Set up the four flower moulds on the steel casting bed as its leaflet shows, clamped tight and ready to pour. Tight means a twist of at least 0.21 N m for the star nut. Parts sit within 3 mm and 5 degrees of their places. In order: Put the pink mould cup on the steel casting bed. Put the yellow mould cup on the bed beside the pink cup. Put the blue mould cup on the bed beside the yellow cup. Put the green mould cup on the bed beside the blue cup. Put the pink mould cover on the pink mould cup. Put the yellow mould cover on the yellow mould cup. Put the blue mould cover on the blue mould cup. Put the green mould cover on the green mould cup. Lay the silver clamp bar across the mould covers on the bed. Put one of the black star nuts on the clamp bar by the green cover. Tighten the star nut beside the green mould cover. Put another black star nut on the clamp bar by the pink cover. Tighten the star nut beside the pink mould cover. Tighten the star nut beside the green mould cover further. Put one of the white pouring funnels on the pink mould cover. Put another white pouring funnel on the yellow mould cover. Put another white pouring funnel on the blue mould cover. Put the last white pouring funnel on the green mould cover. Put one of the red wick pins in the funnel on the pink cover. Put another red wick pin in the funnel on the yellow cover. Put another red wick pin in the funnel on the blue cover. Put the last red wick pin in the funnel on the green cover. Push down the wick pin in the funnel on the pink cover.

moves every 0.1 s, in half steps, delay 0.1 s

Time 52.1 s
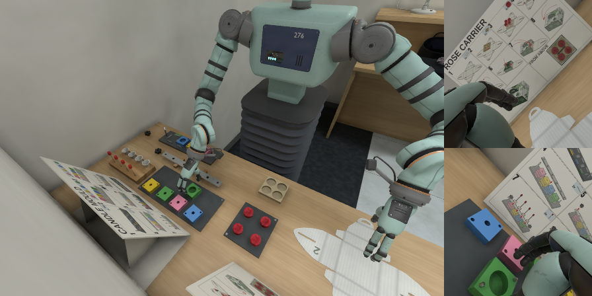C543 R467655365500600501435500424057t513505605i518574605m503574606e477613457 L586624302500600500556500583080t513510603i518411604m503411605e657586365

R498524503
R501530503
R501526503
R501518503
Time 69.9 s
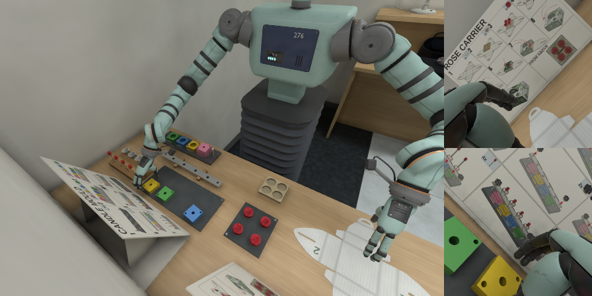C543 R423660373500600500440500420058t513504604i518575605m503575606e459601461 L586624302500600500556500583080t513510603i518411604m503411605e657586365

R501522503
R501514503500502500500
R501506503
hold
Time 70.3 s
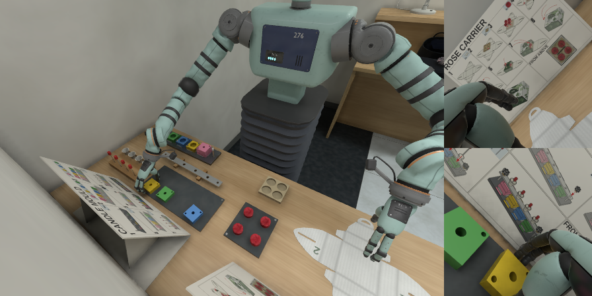C543 R424664373500600500439500421058t513504604i518575605m503575606e460602459 L586624302500600500556500583080t513510603i518411604m503411605e657586365

hold
Rt500504500i500497500m501497500
Rt500506500i500494500m501495500
Rt500506500
Rt500505500i500495500m500495500
Rt500504500m500498499
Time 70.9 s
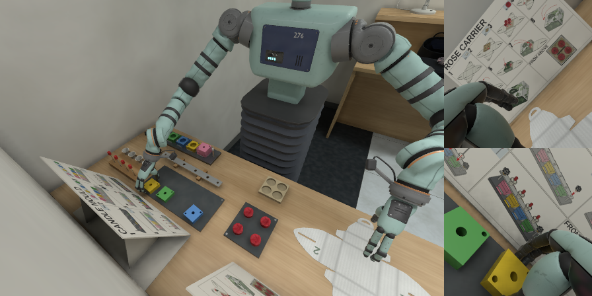C543 R424664373500600500439500421048t513509604i518569605m504570606e460602459 L586624302500600500556500583080t513510603i518411604m503411605e657586365

Rt501516498i500490499m500495499
Rt502529494i500482497m500491498
Rt503534491i499478496m500489498
Rt502530493i499480497m500490498
R501486503t502527494i499481497m500489498
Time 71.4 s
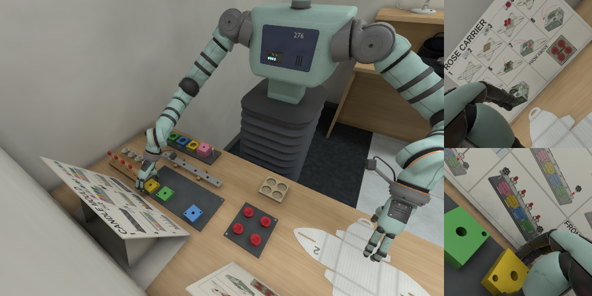C543 R424664373500600500439500421044t513512604i518568605m504569605e460602459 L586624302500600500556500583080t513510603i518411604m503411605e657586365

R501472503t501522496i500484498m500492499
R505456511t501517497i500488498m500494499
R514444522498498499500t501513498i500491499m500496499
R530454545t500509499i500494499e488502560
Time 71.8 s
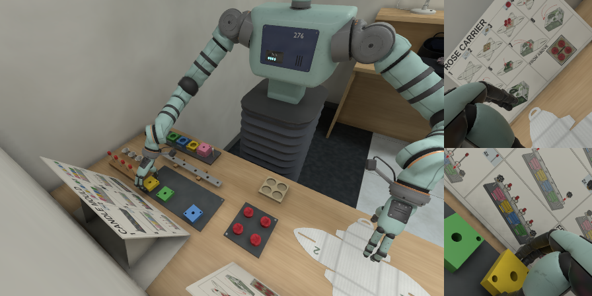C543 R424657374500600500439500421045t513511604i518568605m504568605e459602465 L586624302500600500556500583080t513510603i518411604m503411605e657586365

R544474566500498500500t500507500i500495500m500497500
R552490581500496500500t500508500
R554498585501496498500t501513498i500492499m500496499
R555500586501496498500t501519497i500488498m500494499
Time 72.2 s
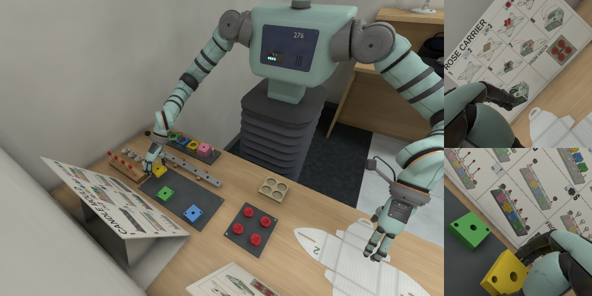C543 R434652388499600499441499419046t513510605i518568606m504569606e460604483 L586624302500600500556500583080t513510603i518411604m503411605e657586365

R557502584501496498500t502523495i499485497m500492498
R557502584501496498500t501522496i499486498
R555502586501496498500t501520497i499487498m500493499
R555500586501496498500t501518497i500488498m500494499
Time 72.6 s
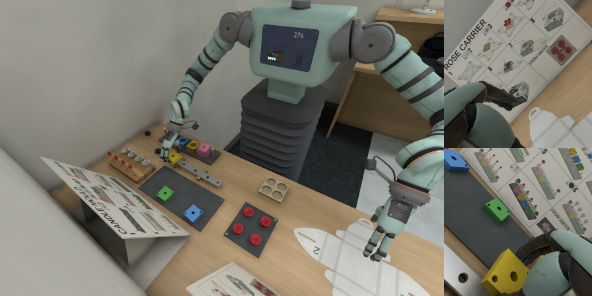C543 R446653406499600499443499418045t513511604i517567605m503568605e465604503 L586624302500600500556500583080t513510603i518411604m503411605e657586365

R557500584501496498500t501516498i500490499m500495499
R551502578t501514498i500491499e526476573
R543502568501498498500t501513498i500492499m500496499e522476563
R532500548t501512499
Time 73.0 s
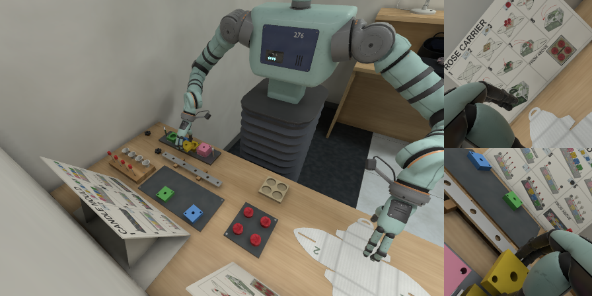C543 R457653424499600500445499417045t513510604i518568605m503568605e471599519 L586624302500600500556500583080t513510603i518411604m503411605e657586365

R519498530500498500500
R508498513t501515498i500491499
Rt501518498i500490499m500495500
Rt501519497i500489498m500494499
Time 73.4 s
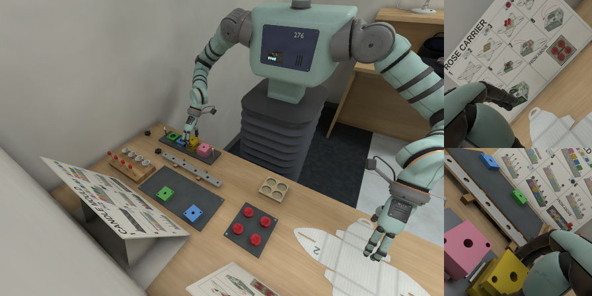C543 R461653429500600499446499416045t513510604i518567605m503568605e473598522 L586624302500600500556500583080t513510603i518411604m503411605e657586365

hold
R501498503t501517498i499489499
R501502503501500498500i499490499m500495499
R501508503t501516498
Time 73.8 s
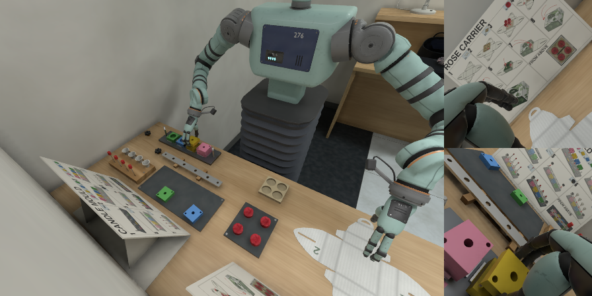C543 R461654429500600500446500416045t513510605i518568605m503568605e472598522 L586624302500600500556500583080t513510603i518411604m503411605e657586365

R500512500
R500512500498502499500t501515498i500490499
R500510500
R501508503500500500500
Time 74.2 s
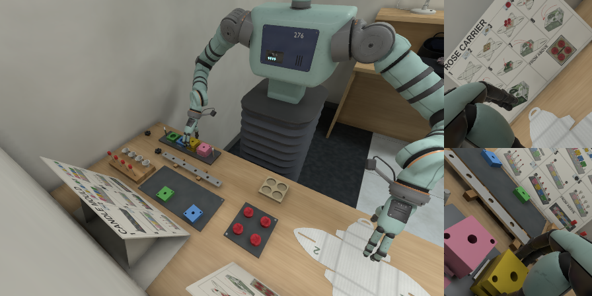C543 R461657429501600500445500416045t513510605i517568605m503568605e474599522 L586624302500600500556500583080t513510603i518411604m503411605e657586365

Rt500515498
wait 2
Rt500507500i500495500m500498500
Rt501500500i500499500m500499500
Rt500499500i500501500m500501500
Rt500499500i500502500m500502500
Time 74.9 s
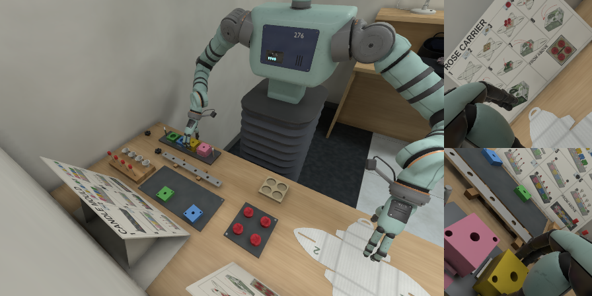C543 R461658429501600500445500416049t513508605i517570605m503570605e474599522 L586624302500600500556500583080t513510603i518411604m503411605e657586365

Rt500498500i500502500m500503500
Rt500498500i500503500m500503500
R500498500t500495500i500505500m500504500
Rt500496500i500504500
hold
Rt500499500
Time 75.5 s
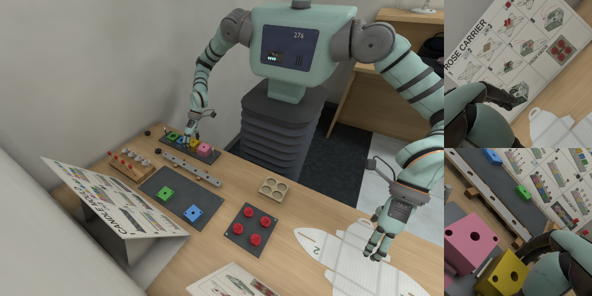C543 R461658429501600500445500416058t513504605i518574605m503574605e474600522 L586624302500600500556500583080t513510603i518411604m503411605e657586365

R502490501
R501478503
R499460494
R502444479
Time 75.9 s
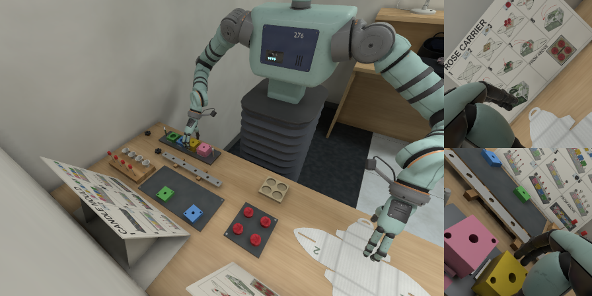C543 R461655429501600500445500416058t513503605i518575605m503574605e472598522 L586624302500600500556500583080t513510603i518411604m503411605e657586365

R506450456500502500500
R508476424500504500500t500501500
R510498403500506500500
R511506394
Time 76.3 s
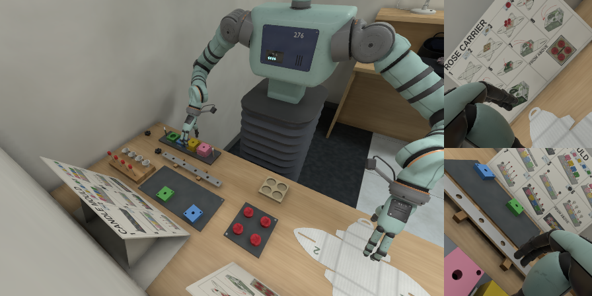C543 R462647416501600500444500417058t513504605i518575605m503574605e471607507 L586624302500600500556500583080t513510603i518411604m503411605e657586365

R511510391500504500500
R512510392499506502500e509530387
R511510394499506502500
R511510394499504502500
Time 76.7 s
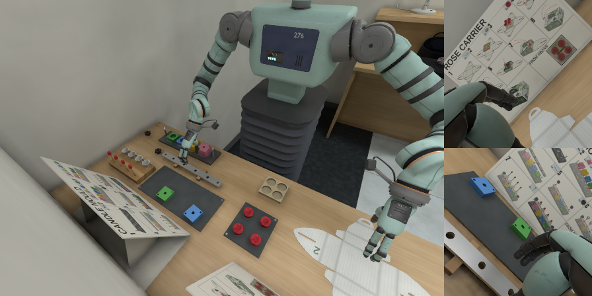C543 R464650392501600500440501420058t513504605i518575605m503574605e473614482 L586624302500600500556500583080t513510603i518411604m503411605e657586365

R511510394497504501500
R511512394497506501500
R511512394499506502500
R511510394499506502500
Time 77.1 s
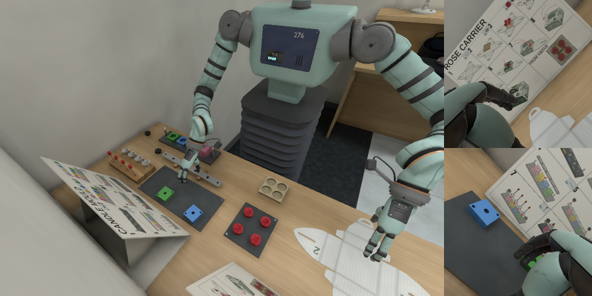C543 R467654368500600501437501422058t513504605i518575605m503574605e477613458 L586624302500600500556500583080t513510603i518411604m503411605e657586365

R510510400e515464396
R508510406497504501500e516458402
R504508426497504501500e519460419
R504504452
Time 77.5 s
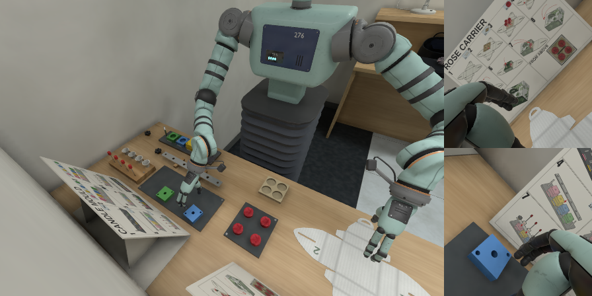C543 R469656346500600501435501424058t513504605i518575605m503574605e481605436 L586624302500600500556500583080t513510603i518411604m503411605e657586365

R501500477497502501500
R499498494
hold
hold
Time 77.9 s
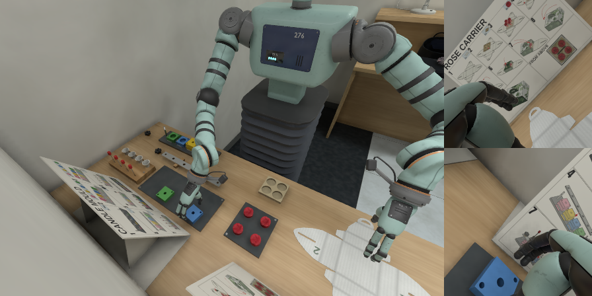C543 R470657341500600500434500425058t513504605i518575605m503574605e483602433 L586624302500600500556500583080t513510603i518411604m503411605e657586365

hold
R499504502
R499512502
R501520503
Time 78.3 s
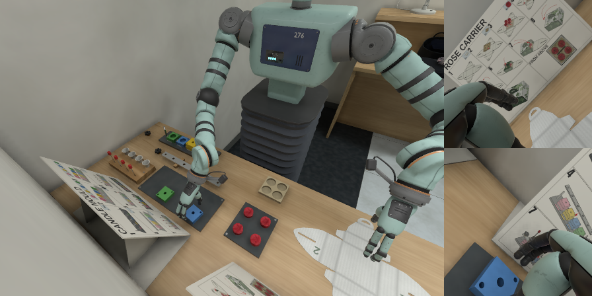C543 R470658341500600500434500425058t513504605i518575605m503574605e483602432 L586624302500600500556500583080t513510603i518411604m503411605e657586365

R499526504
R499520502
R499512502
R501506503
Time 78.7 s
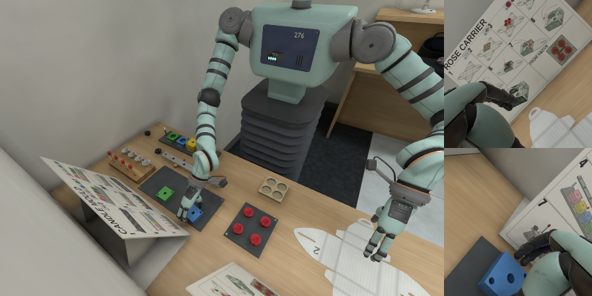C543 R470663341500600500434500425058t513504605i518575605m503574605e484602431 L586624302500600500556500583080t513510603i518411604m503411605e657586365

hold
hold
Rt500502500i500497500m500497500
Rt500504500i500495500m500495500
Rt500504500i500495500
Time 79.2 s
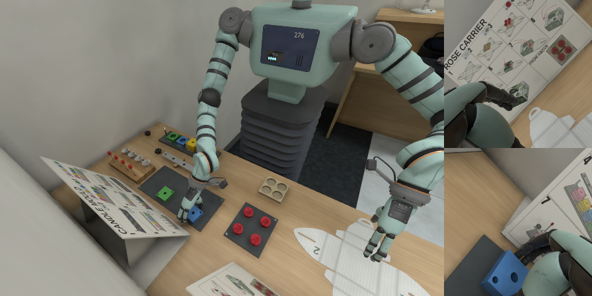C543 R470664341500600500434500425056t513505605i518573605m503573605e484602431 L586624302500600500556500583080t513510603i518411604m503411605e657586365

Rt500504500i500495500m500495500
Rt500504500i500496500
Rt500504500
Rt500511499i500493499m500497499
Rt501524496i500485498m500492498
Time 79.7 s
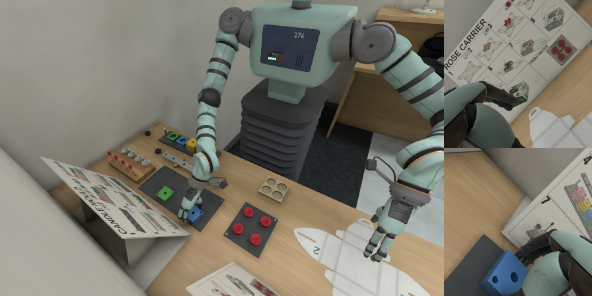C543 R470664341500600500434500425047t513508605i518568605m503568605e484602431 L586624302500600500556500583080t513510603i518411604m503411605e657586365

R499494504t503534491i500478495m500488497
R499484504t503531492i499480496m500489497
R499472504t502529493
R498452511t502523495i499484497m501491498
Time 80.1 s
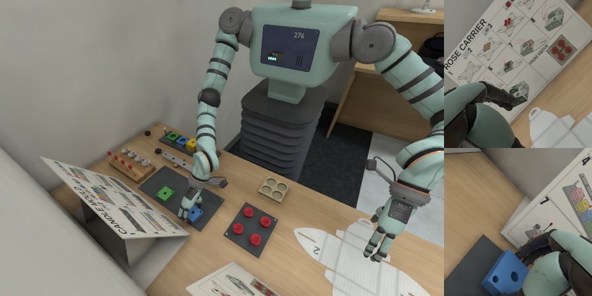C543 R470662341500600500434500425044t513511604i517567605m503568605e484603432 L586624302500600500556500583080t513510603i518411604m503411605e657586365

R494440523t501517497i500488498m501493499
R487450551500498500500t500513498i500491499m501494499e464520553
R481470579500496500500t500510500i500493500m500496500e456526576
R479486595501494498500t500507500i500495500
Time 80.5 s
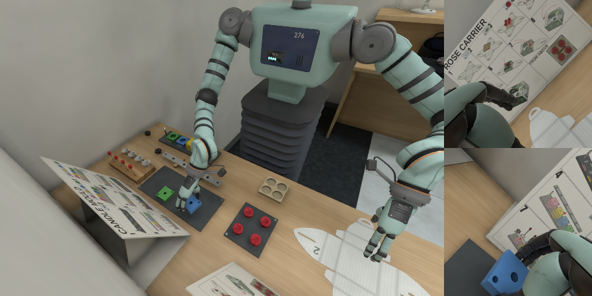C543 R468652349499600499435499424045t513509604i517567605m504567605e477607444 L586624302500600500556500583080t513510603i518411604m503411605e657586365

R477494602t500507500i500496500m500497500
R477496602501496498500t500510499i500495499
R477498602500496500500t501515498i500492499m500495499
R477498602502496501500t501519497i500489498m500493498
